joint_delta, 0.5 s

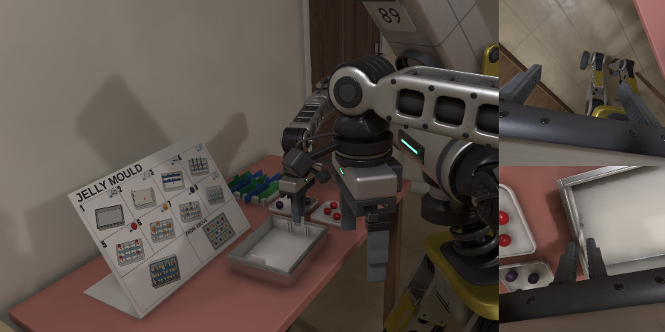R joints 81 77 -95 138 -102 81 -82, 287 -263 63, 1 1 -100, 59 81 1, 15. L joints -5 119 35 124 -50 95 -134, 289 282 315, 0 0 -100, 0 -100 0, 110. Torso joints 403. Base. Camera 441 780 647, -3 -92 -38, -99 7 -8

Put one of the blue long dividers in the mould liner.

R530553540477556533526503 L500501500500500500500500 B500500500
